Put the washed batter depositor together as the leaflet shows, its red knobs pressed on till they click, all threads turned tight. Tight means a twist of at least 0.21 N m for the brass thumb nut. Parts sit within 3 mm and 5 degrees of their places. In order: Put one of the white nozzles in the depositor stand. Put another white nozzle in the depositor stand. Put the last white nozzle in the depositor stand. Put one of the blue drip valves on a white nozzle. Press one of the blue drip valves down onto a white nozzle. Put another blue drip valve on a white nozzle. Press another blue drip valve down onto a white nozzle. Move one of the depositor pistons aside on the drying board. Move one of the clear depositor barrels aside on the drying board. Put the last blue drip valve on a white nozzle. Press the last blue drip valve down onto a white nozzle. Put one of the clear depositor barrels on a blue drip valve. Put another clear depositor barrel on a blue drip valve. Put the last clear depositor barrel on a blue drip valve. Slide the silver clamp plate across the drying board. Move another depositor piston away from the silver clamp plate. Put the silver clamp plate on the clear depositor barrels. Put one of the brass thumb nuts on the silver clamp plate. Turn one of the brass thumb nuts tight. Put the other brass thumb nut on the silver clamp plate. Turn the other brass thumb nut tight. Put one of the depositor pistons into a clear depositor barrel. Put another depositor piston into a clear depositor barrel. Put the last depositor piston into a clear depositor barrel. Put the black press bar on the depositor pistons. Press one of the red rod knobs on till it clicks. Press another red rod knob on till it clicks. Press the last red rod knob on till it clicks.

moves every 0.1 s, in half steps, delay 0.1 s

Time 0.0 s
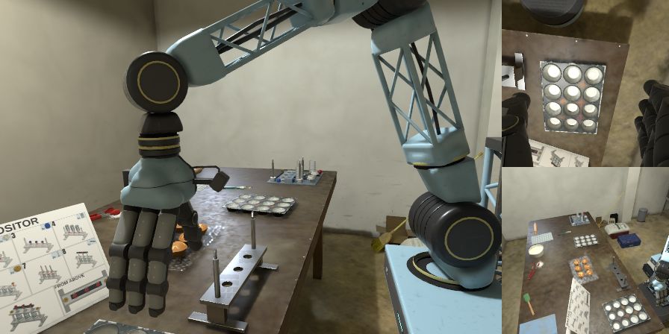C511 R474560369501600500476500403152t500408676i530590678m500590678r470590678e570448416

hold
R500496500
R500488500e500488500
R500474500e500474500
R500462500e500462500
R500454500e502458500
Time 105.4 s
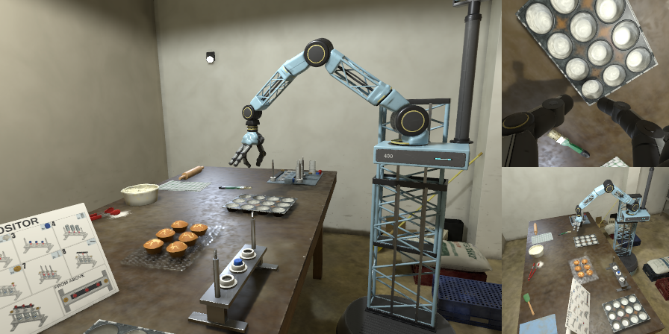C511 R503582700500600500413500451034t500471676i530625657m500527678r470623659e581445646

B436505426
B438505430
B441504434
B445504438
R499500496 B450504442
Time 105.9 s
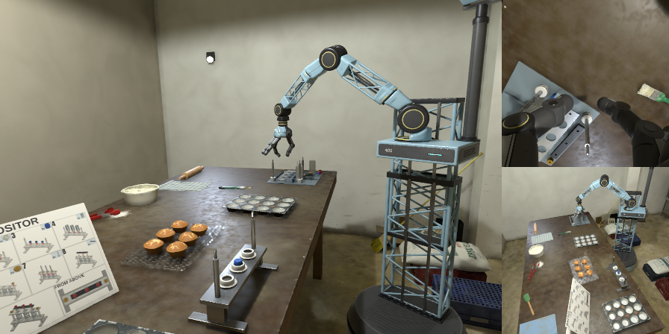C511 R555582779500600499402500479034t500471676i530625657m500527678r470623659e616445708

B455503448
B460503457
B466502463
B472502471
R497500495 B479501479
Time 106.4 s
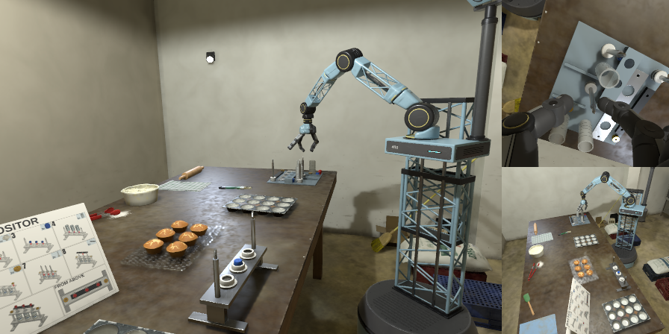C511 R593582815500600500400500496034t500471676i530625657m500527678r470623659e638445731

B485501486
R495498495 B492501492
hold
hold
hold
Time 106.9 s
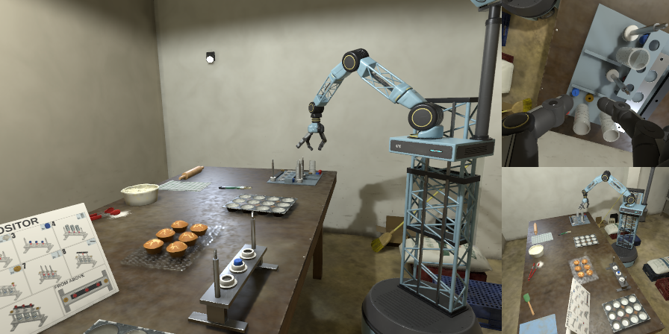C511 R606581824499600500400499501034t500471676i530625657m500527678r470623659e646445738

hold
hold
hold
hold
R507508516500502500500 B500500500
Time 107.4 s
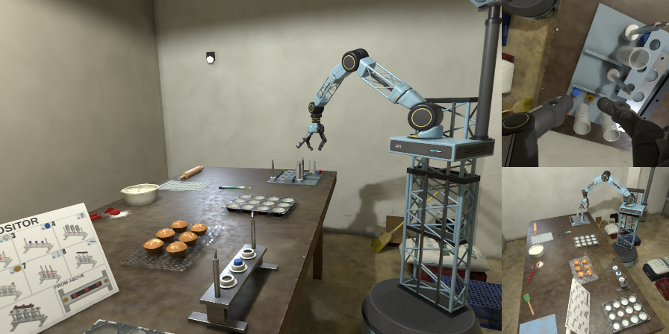C511 R606581824500600500400500501034t500471676i530625657m500527678r470623659e646445738

R514518532
R521532547500504500500
R523546554500506500500
R525562556500506500500
R525576554500504500500
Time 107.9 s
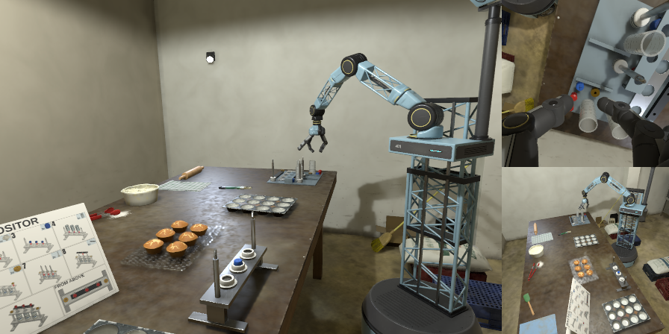C511 R610588833500600500400500504034t500471676i530625657m500527678r470623659e646452746

R519584543500504502500
R513586527
R507578514
R502568502502500500500
R500552500
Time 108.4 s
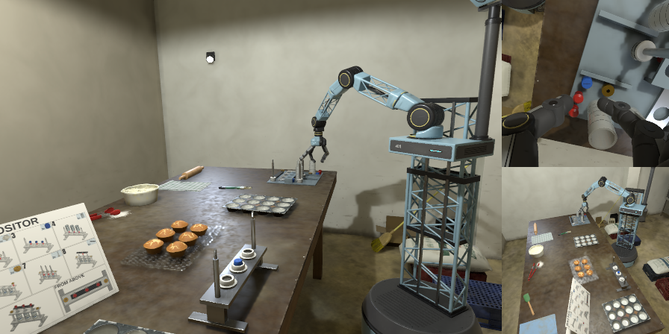C511 R614609842500600498400500507034t500471676i530625657m500527678r470623659e646468758

R500536498
R502518500
hold
R500500498
hold
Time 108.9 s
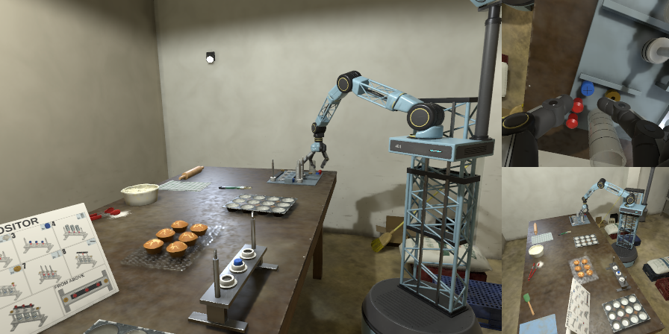C511 R614618843500600499400500507034t500471676i530625657m500527678r470623659e645473760

hold
hold
R500516500
R500534500
R498546500
